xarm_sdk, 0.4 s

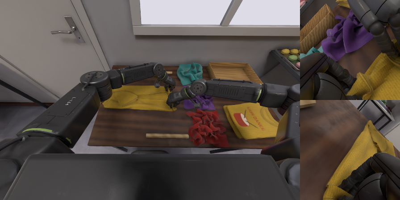R 413 -130 776, 0 3 -100, 4 100 3, 2, tips 12 26 105, 22 39 105, 4 42 105, -11 39 103, -23 40 91. L 532 -129 776, 1 -3 -100, -3 100 -3, 3, tips 13 -26 105, 23 -41 105, 4 -43 106, -11 -39 103, -24 -40 92. Base. Head 0 58. Camera 121 -1 1312, 53 0 -85, 0 -100 0
right.set_servo_cartesian([413.0, -129.7, 776.1, 178.2, 0.0, 177.5])
right.set_gripper_position(25)
right.move_thumb(12.5, 25.6, 104.9)
right.move_index(22.0, 39.4, 104.7)
right.move_middle(3.9, 41.7, 105.2)
right.move_ring(-10.5, 39.0, 102.7)
right.move_little(-23.3, 39.6, 91.3)
left.set_servo_cartesian([532.3, -129.5, 776.5, -178.0, 0.3, -178.4])
left.set_gripper_position(36)
left.move_thumb(12.8, -26.4, 105.3)
left.move_index(22.6, -41.5, 105.4)
left.move_middle(4.5, -43.4, 106.1)
left.move_ring(-11.3, -39.0, 102.8)
left.move_little(-23.5, -39.8, 92.1)
base.move(0.0, 0.0, 0.0)
head.move(0.1, 57.9)

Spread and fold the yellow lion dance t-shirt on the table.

right.set_servo_cartesian([412.9, -125.2, 790.4, 178.6, 0.0, 177.5])
right.set_gripper_position(0)
right.move_thumb(14.5, 48.6, 96.9)
right.move_index(16.7, 30.4, 100.6)
right.move_middle(3.4, 37.5, 102.7)
right.move_ring(-10.2, 37.7, 102.1)
right.move_little(-23.2, 39.6, 91.3)
left.set_servo_cartesian([532.5, -124.9, 788.5, -178.1, 0.2, -178.5])
left.set_gripper_position(0)
left.move_thumb(14.9, -49.1, 96.3)
left.move_index(16.9, -30.9, 100.5)
left.move_middle(4.3, -35.4, 102.2)
left.move_ring(-11.0, -37.8, 102.3)
left.move_little(-23.4, -40.5, 92.1)
base.move(0.2, 0.0, 0.0)
head.move(0.2, 57.8)
